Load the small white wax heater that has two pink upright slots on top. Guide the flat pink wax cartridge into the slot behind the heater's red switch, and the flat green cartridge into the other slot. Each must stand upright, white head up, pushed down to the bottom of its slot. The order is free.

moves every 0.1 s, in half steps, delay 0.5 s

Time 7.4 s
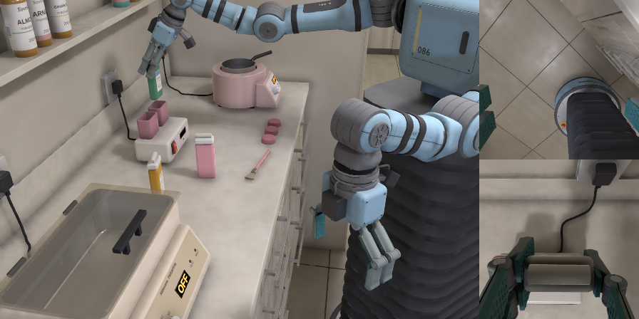C530 R432612570451587510522500598049e518579559 L537629385500600500446500584120e586588416

R502516499
R502520499
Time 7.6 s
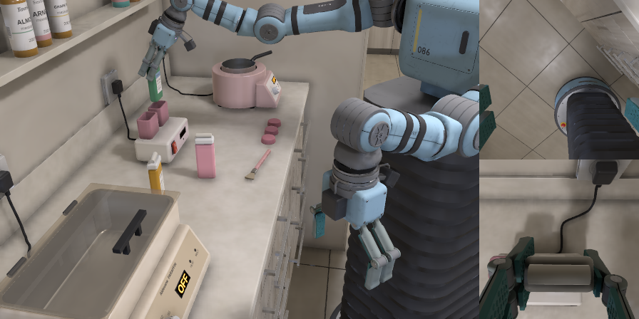C530 R432612570451587510522500598049e518580559 L537629385500600500446500584120e586588416

R502518499501500502500
R502518499
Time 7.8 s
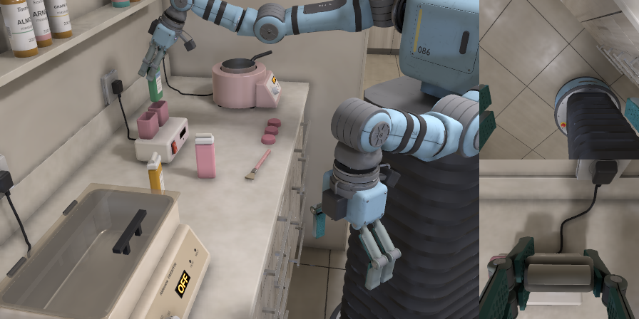C530 R432612570451587511522500598049e518580559 L537629385500600500446500584120e586588416

R502520499
R502530499
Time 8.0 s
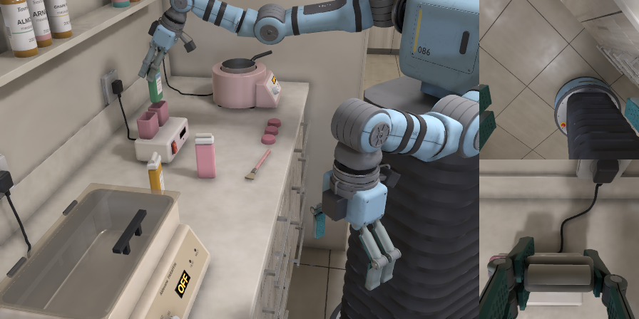C530 R432614570451587511522500598049e518581559 L537629385500600500446500584120e586588416

R500538500
R500542500
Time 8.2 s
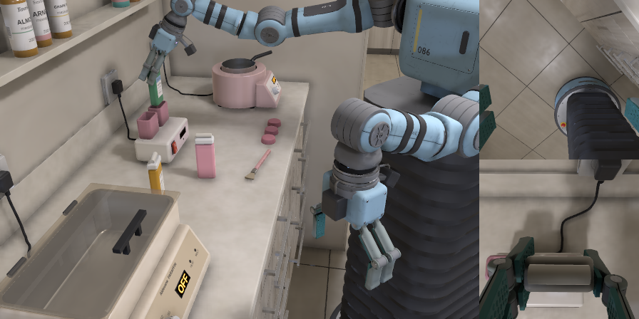C530 R432616570451586511522500598049e519583560 L537629385500600500446500584120e586588416

R502540499
R502534501
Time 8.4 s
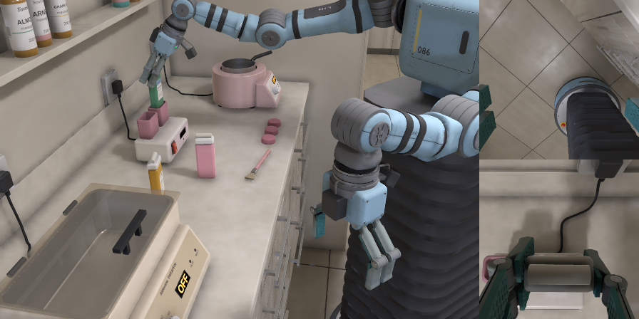C530 R433619570451586511522500598049e519584560 L537629385500600500446500584120e586588416

R502522499
R502508499
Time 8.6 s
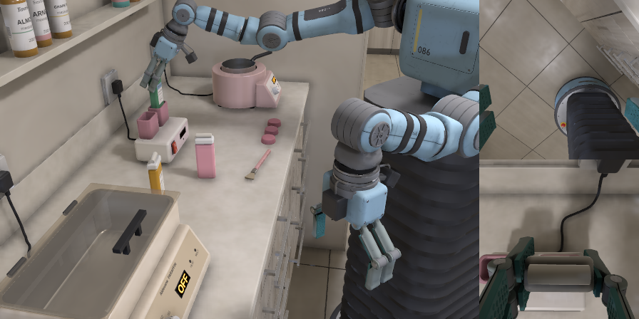C530 R432623570451586511522500598049e520586560 L537629385500600500446500584120e586588416

R502504499
hold
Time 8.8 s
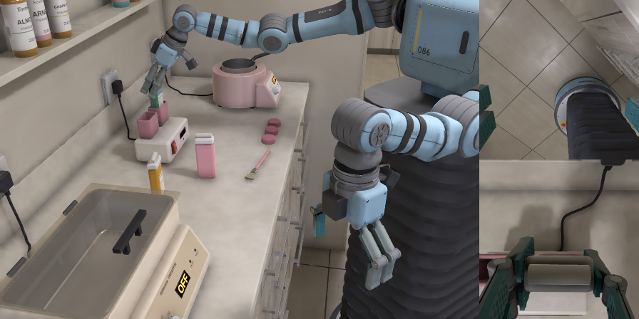C530 R432628570451586511522500598049e520588560 L537629385500600500446500584120e586588416

hold
R500504500499500498514
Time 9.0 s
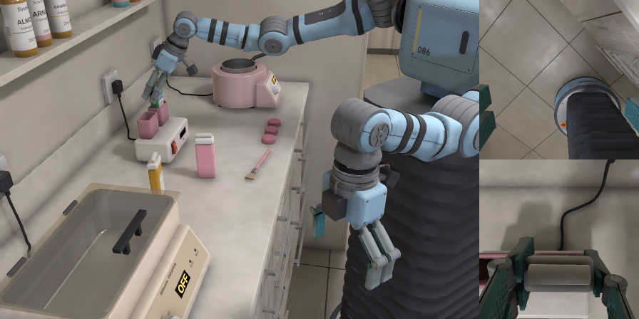C530 R432630570451586511522500598049e521588560 L537629385500600500446500584120e586588416

hold
hold
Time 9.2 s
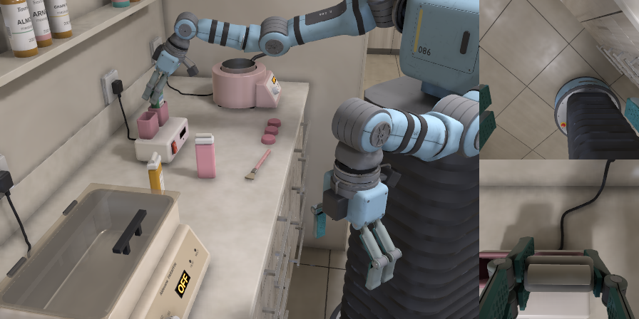C530 R433630570450586511522500598049e521589560 L538629385500600500446500584120e586588416

R500500500
hold
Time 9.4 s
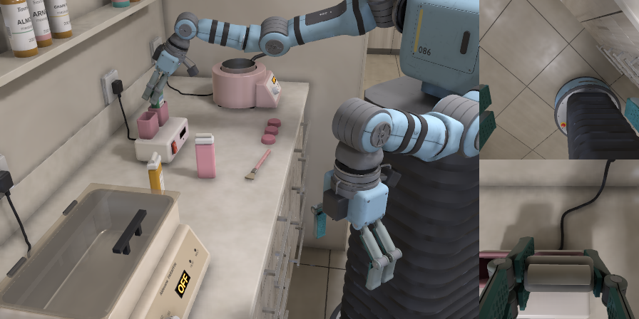C530 R433630570450586511522500598049e521589560 L537629385500600500446500584120e586588416

hold
hold
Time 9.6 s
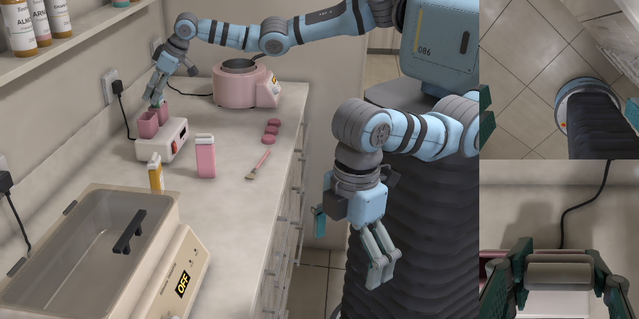C530 R433631570451586511522500598063e521589560 L537629385500600500446500584120e586588416

hold
R512474498
R524446495
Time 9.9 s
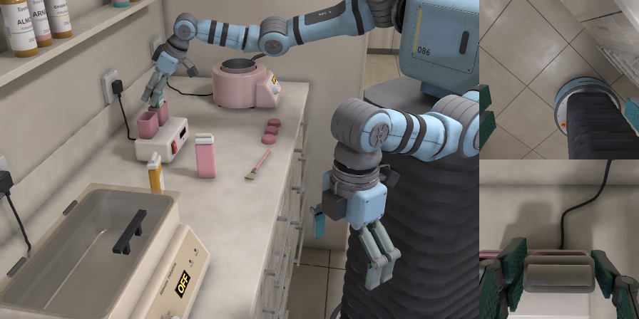C530 R433631570451586511522500598063e520588560 L537629385500600500446500584120e586588416

R536426493500496500500
R539422490500492500500
R535432485500480500500
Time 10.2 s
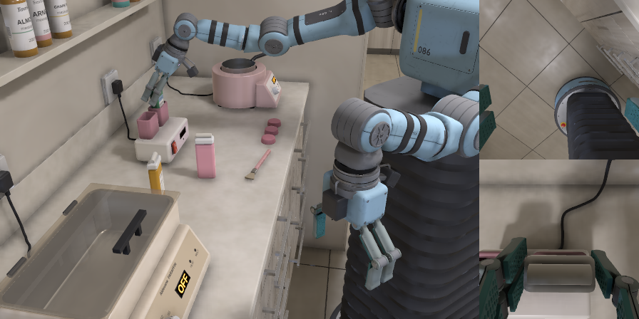C530 R433631570451586511522500598063e520588560 L537629385500600500446500584120e586588416

R532446480500468500517
R530466474500464500500
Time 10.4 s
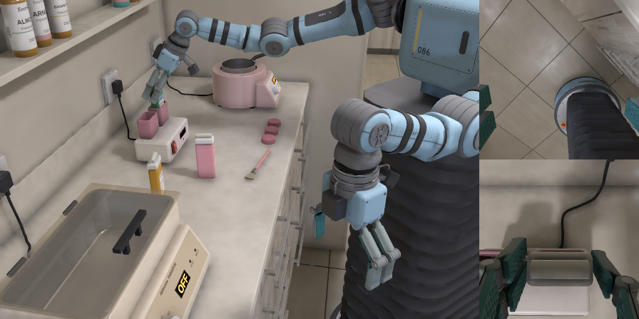C530 R435625569450586511522500598063e522590563 L537629385500600500446500584120e586588416

R531478470499462502500
R532488467499462502500
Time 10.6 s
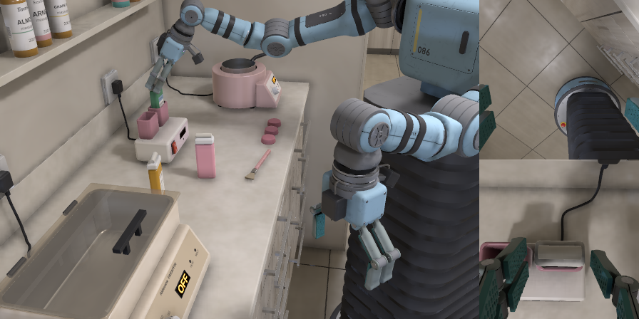C530 R439617568449586510519500598063e523591567 L537629385500600500446500584120e586588416

R534496467498462501500
R531502465498460501500
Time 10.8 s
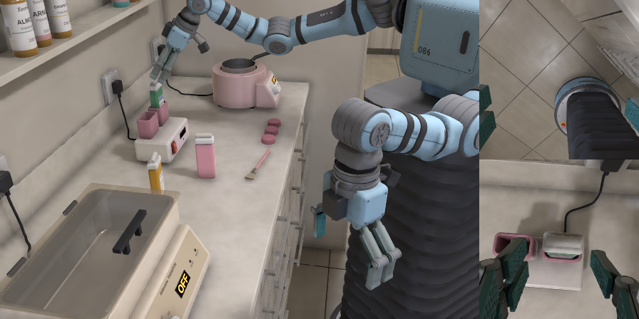C530 R443611566448585505508499600065e525590571 L537629385500600500446500584120e586588416

R529504466496460501500
R530506468496462501500
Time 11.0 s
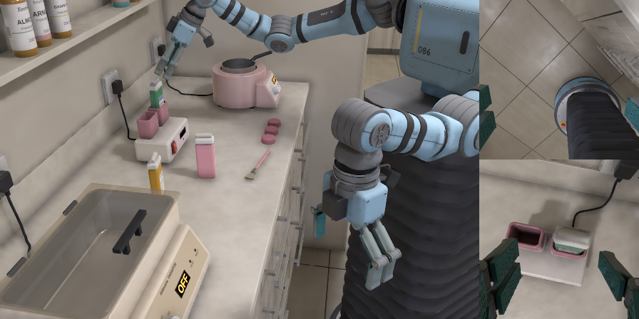C530 R446608563447584498495499600080e527590575 L537629385500600500446500584120e586588416

R528508468496462501500
R526510469496462501500
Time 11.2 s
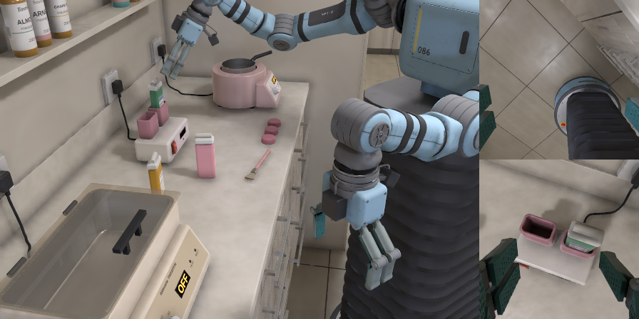C530 R449608559446584491481499598080e529590579 L537629385500600500446500584120e586588416

R526512469496460501500
R527514471496462501500
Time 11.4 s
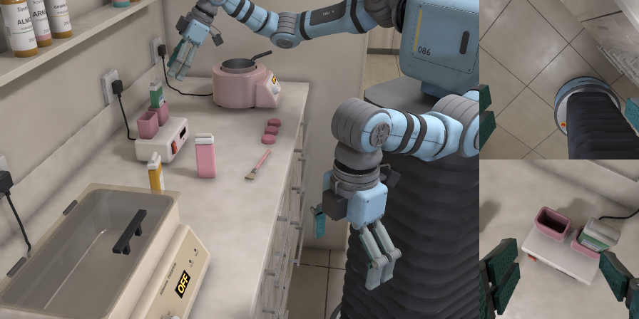C530 R452608556447583483468499595080e532590583 L537629385500600500446500584120e586588416

R525514472496462501500
R525516472496460501500
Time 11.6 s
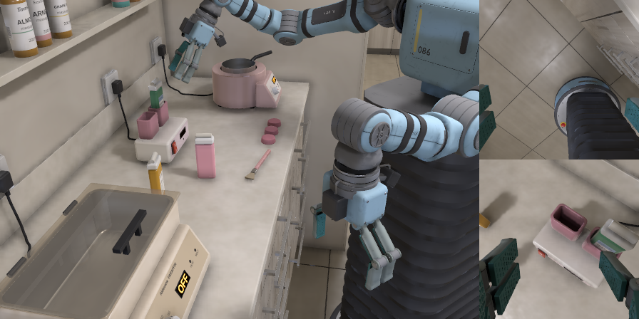C530 R455609552449583476455499589080e534589587 L537629385500600500446500584120e586588416

R524518470496462501500
R522520470496462501500
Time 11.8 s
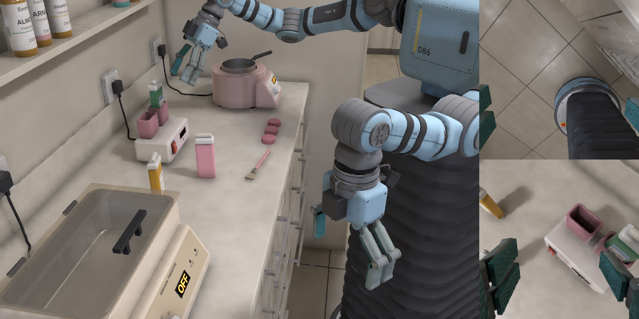C530 R458610549453582468443499582080e535588589 L537629385500600500446500584120e586588416

R523522472496462501500
R523524472496462501500
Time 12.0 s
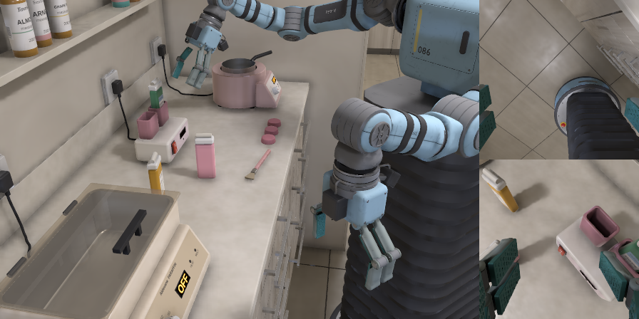C530 R460612546457581461432499574080e537588591 L537629385500600500446500584120e586588416

R523526472496464501500
R520528471496464501500
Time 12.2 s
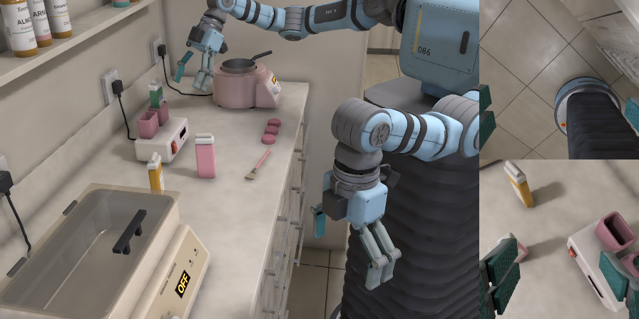C530 R463614543462581454423500563080e537588591 L537629385500600500446500584120e586588416

R520534471498464501500
R517538472498464501500
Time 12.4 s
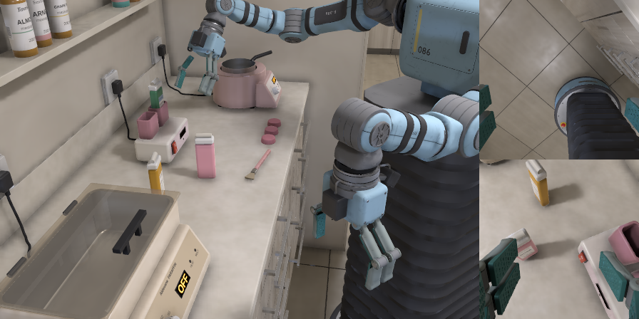C530 R465616540469580448414500551080e537590590 L537629385500600500446500584120e586588416

R515542473498466501500
R512538478498472501500
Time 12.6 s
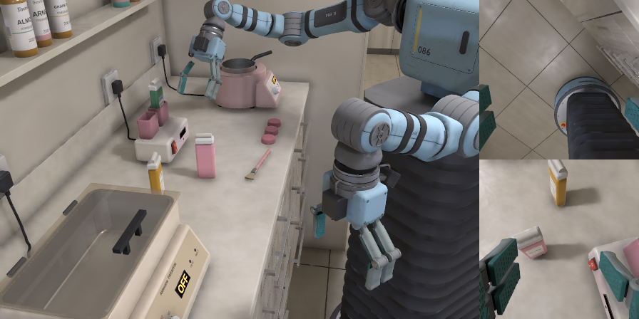C530 R468619537476579443408500539080e536592588 L537629385500600500446500584120e586588416

R508530485498482501500
R504518493500490500500
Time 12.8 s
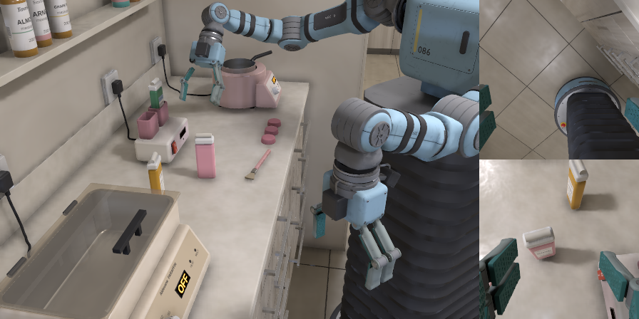C530 R470623534483578440404500526080e535595584 L537629385500600500446500584120e586588416

hold
hold
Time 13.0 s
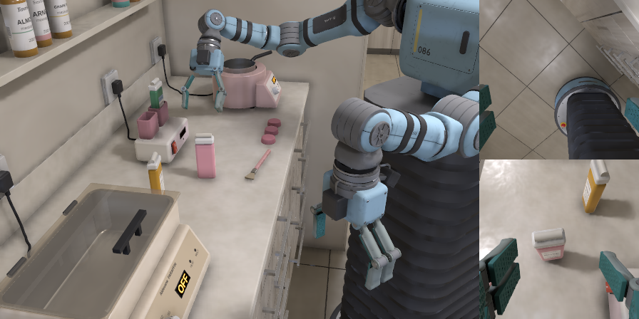C530 R471627531492577437401500513080e533598579 L537629385500600500446500584120e586588416

hold
hold
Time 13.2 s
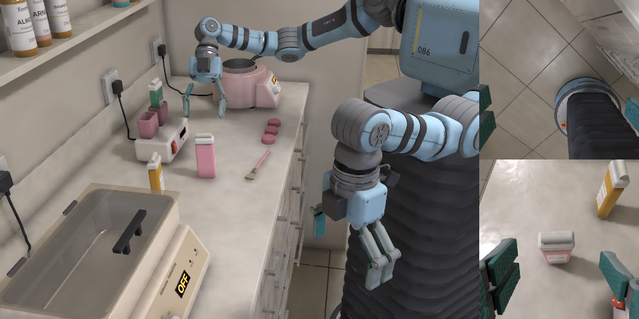C530 R472631529496576436400500506080e532600576 L537629385500600500446500584120e586588416

R498518488
R499536475
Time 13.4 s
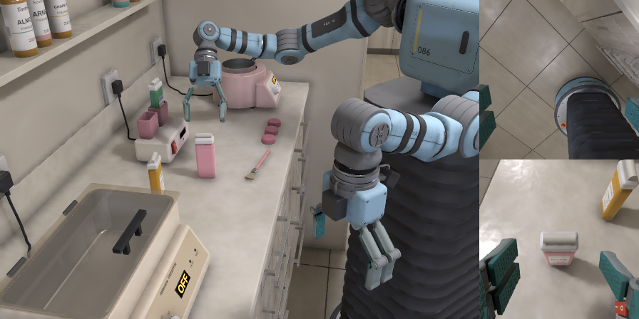C530 R472632529498577436400500504080e532600575 L537629385500600500446500584120e586588416

R500548465
R499552463500502500500
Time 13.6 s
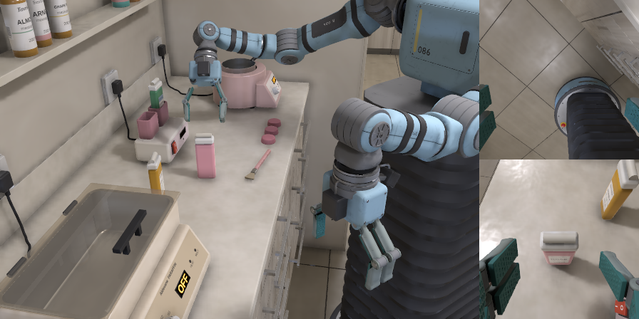C530 R472631529497577436400500504080e532600575 L537629385500600500446500584120e586588416

R498550467
R498540473
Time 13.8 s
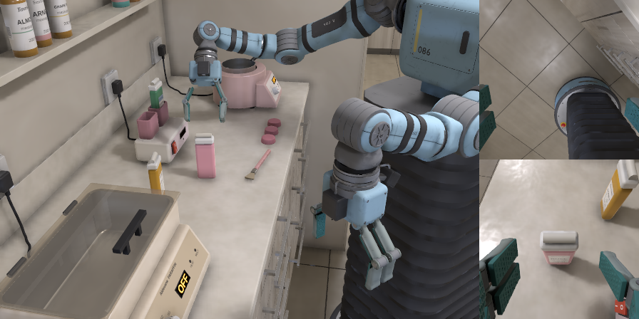C530 R472633528497577436400500504080e532601574 L537629385500600500446500584120e586588416

R500530479
R501524483
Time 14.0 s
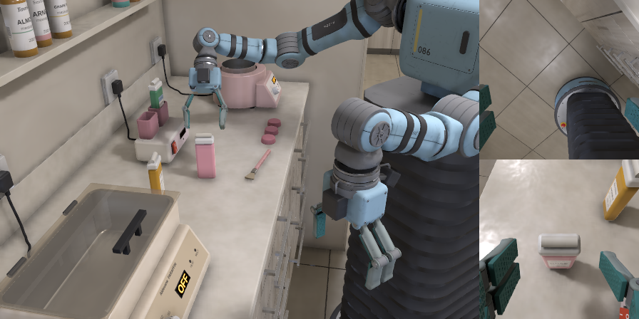C530 R472638524497577436400500504080e532604571 L537629385500600500446500584120e586588416

R500512492
hold
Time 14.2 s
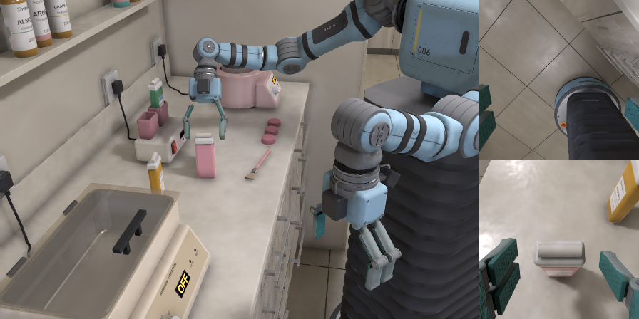C530 R472644520498576436400500504080e532607568 L537629385500600500446500584120e586588416

R500500500
R500500500500500500460
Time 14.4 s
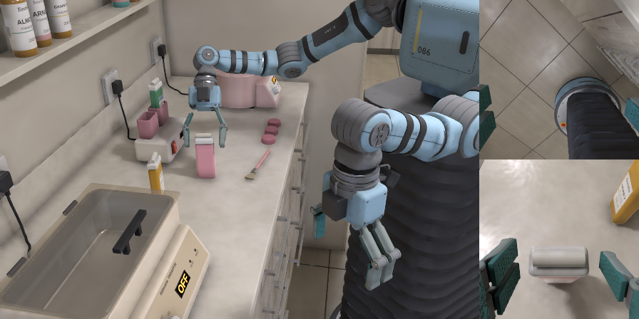C530 R472647518497576436400500504080e532608565 L537629385500600500446500584120e586588416

R500500500500500500460
R500500500500500500460
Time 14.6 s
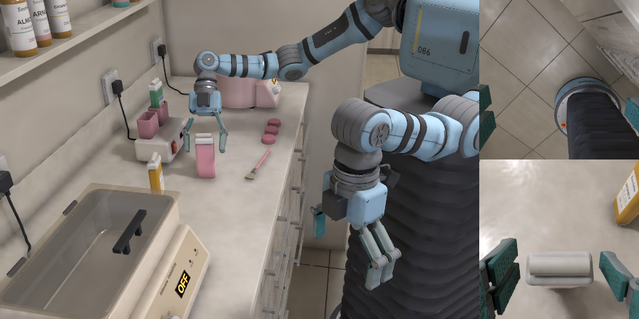C530 R472649517497577436400500505080e533609564 L537629385500600500446500584120e586588416

R500500500500500500460
R500498500500500500460
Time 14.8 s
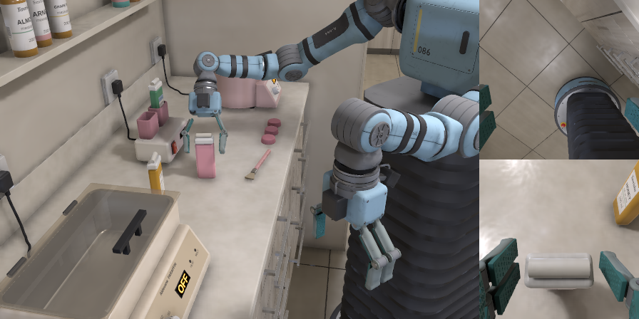C530 R472649517497577436400500505080e533609564 L537629385500600500446500584120e586588416

R502498499500500500490
R502498499500500500490
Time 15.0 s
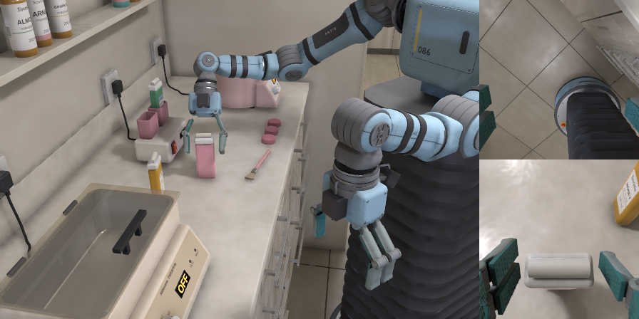C530 R472649517497577436400500505068e532609564 L537629385500600500446500584120e586588416

R500500500500500500490
hold
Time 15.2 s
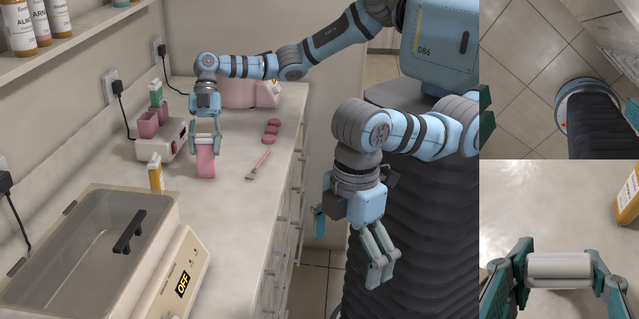C530 R472649517497577436400500505049e532609564 L537629385500600500446500584120e586588416

hold
hold
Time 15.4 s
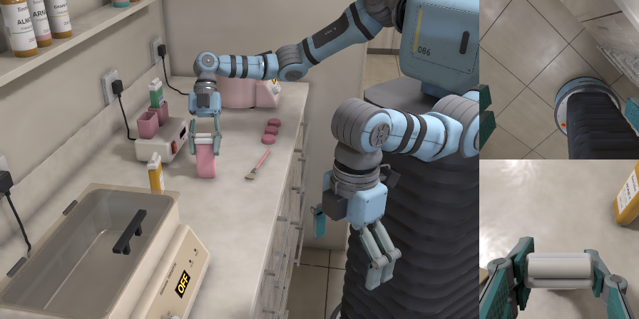C530 R472649517497577436400500505049e532609564 L537629385500600500446500584120e586588416

hold
R499472502500508500500
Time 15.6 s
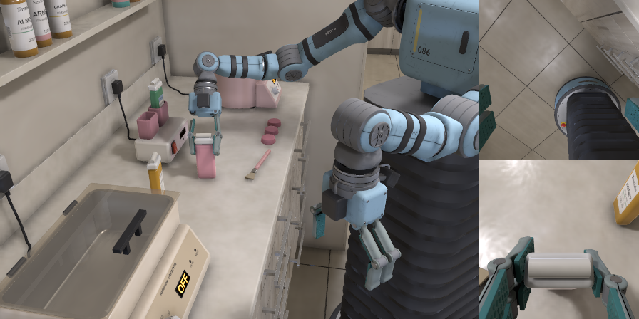C530 R472649517497577436400500505049e532609564 L537629385500600500446500584120e586588416

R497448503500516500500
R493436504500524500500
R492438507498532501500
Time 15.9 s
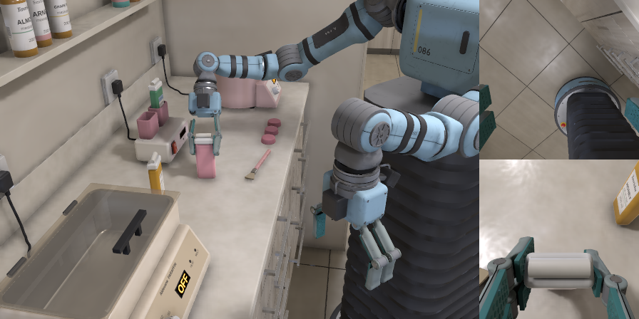C530 R472649517497577436400500505049e532609564 L537629385500600500446500584120e586588416

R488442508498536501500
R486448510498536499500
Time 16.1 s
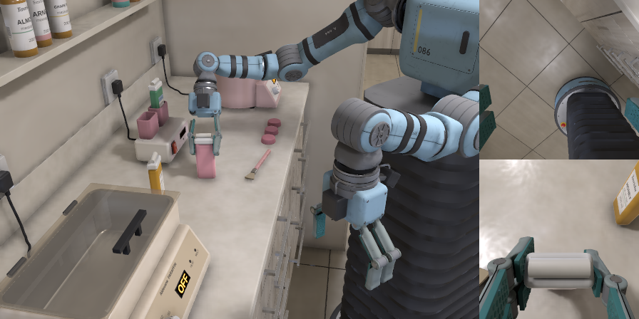C530 R471647517496577436400500507049e533609565 L537629385500600500446500584120e586588416

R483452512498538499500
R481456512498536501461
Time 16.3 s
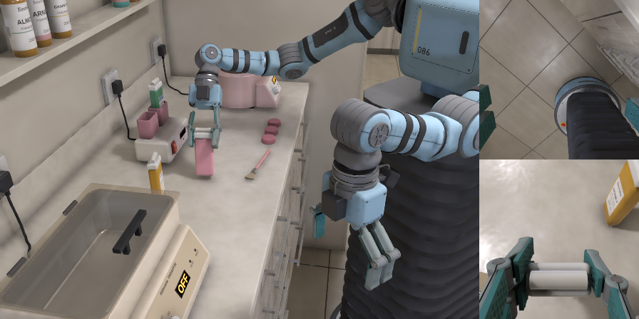C530 R471640517490577437401500516051e533608569 L537629385500600500446500584120e586588416

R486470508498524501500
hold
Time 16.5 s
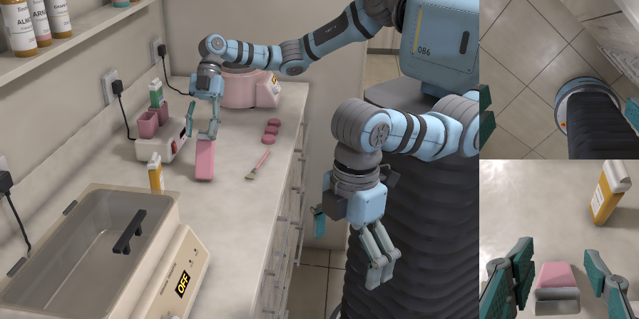C530 R469634518481577439404499529050e535606573 L537629385500600500446500584120e586588416

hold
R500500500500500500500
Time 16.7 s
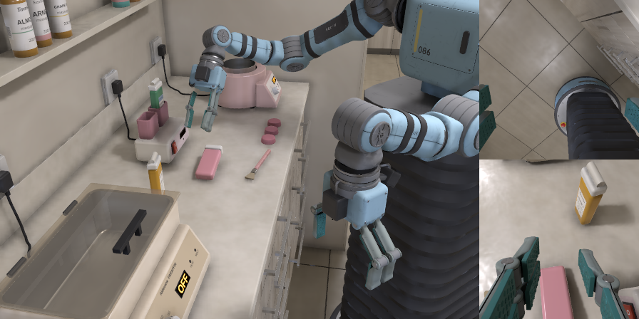C530 R468629520473577442409500542039e535605575 L537629385500600500446500584120e586588416

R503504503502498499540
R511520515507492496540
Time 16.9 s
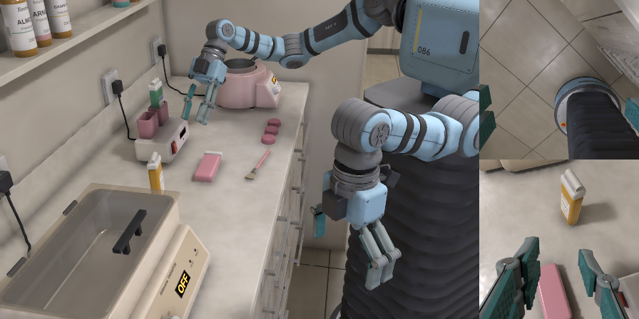C530 R466625521467577445414500551030e535604577 L537629385500600500446500584120e586588416

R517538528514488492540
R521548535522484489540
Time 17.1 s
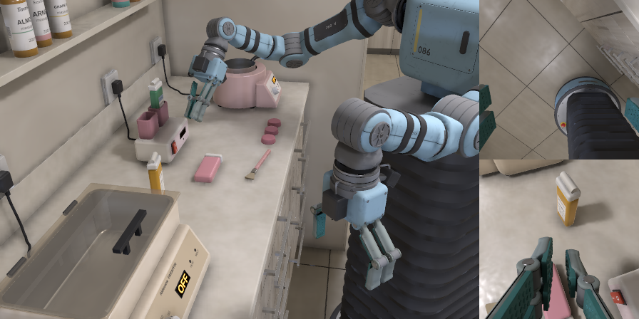C530 R466625521467577445414500552000e535604577 L537629385500600500446500584120e586588416

R521550535526480488540
R521550535528478487525
